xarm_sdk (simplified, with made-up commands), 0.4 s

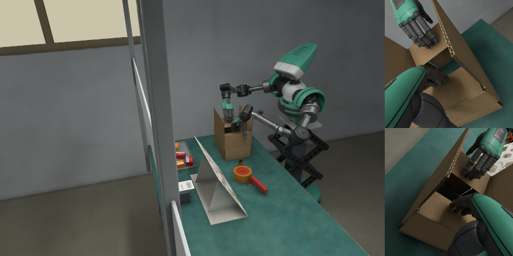R 508 -47 183, 1 -5 -100, 7 100 -5, 96, tips 15 -12 123, 21 106 124, 4 104 126, -13 106 122, -28 104 102. L 511 205 179, 1 5 -100, -10 99 5, 96, tips 15 13 123, 21 -106 124, 3 -104 125, -12 -107 121, -28 -104 102. Base. Camera 1067 1690 1021, -14 -88 -45, -98 18 -5
right.set_servo_cartesian([507.8, -46.6, 183.4, -177.3, 0.7, 176.0])
right.set_gripper_position(850)
right.move_thumb(15.1, -12.3, 123.0)
right.move_index(21.0, 105.9, 123.8)
right.move_middle(3.7, 103.9, 125.6)
right.move_ring(-12.6, 106.5, 122.1)
right.move_little(-28.1, 104.4, 102.2)
left.set_servo_cartesian([510.7, 205.1, 178.9, 177.4, 0.9, -174.2])
left.set_gripper_position(850)
left.move_thumb(15.3, 12.6, 122.9)
left.move_index(20.9, -105.6, 124.2)
left.move_middle(3.5, -104.2, 125.1)
left.move_ring(-12.5, -107.1, 121.4)
left.move_little(-28.0, -104.3, 102.2)
base.move(0.0, 0.0, 0.0)

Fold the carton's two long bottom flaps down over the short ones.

right.set_servo_cartesian([506.7, -51.3, 222.7, -180.5, 0.4, 176.0])
right.move_thumb(14.9, -12.0, 123.1)
right.move_index(21.0, 105.8, 123.8)
right.move_middle(3.7, 106.7, 125.6)
right.move_ring(-12.6, 106.3, 122.1)
right.move_little(-28.1, 104.3, 102.2)
left.set_servo_cartesian([510.4, 210.1, 219.4, 180.5, 0.4, -174.2])
left.move_thumb(15.4, 12.5, 122.9)
left.move_index(21.2, -105.3, 124.6)
left.move_middle(3.6, -105.9, 125.2)
left.move_ring(-12.4, -107.5, 121.4)
left.move_little(-28.3, -105.0, 102.0)
base.move(-0.1, 0.0, 0.0)
